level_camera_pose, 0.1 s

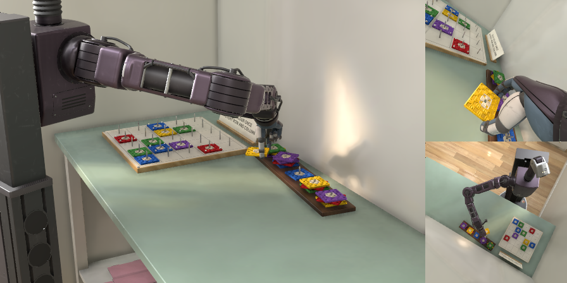R 130 636 1680, 1 100 0, 23 0 97, 55, tips 13 5 104, 20 72 105, 6 73 105, -8 34 50, -18 34 46. Base. Camera 717, 0 34 94, 100 1 0
R533659670501600500523500597055t500500500i500500500m500500500r500500500l500500500 B500500500

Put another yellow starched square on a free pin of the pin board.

R521659679501600500517500598040t500507500i500497500m500496499
